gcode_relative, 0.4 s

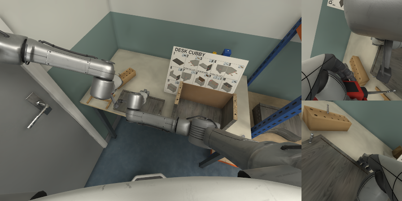R 609 18 806, -3 1 -100, 94 -35 -3, 104, tips 6 -37 116, 25 138 117, 7 136 118, -11 136 115. L 615 163 981, 32 45 -84, -79 61 3, 36, tips 14 -24 134, 24 -76 136, 7 -75 135, -10 -73 131. Base. Head -5 56. Camera 126 -5 1574, 56 -5 -83, -9 -100 0

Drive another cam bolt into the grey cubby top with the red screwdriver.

T2 G91 G1 X0.0 Y0.0 Z0.0 A0.0 B0.0 C0.0 S20.3
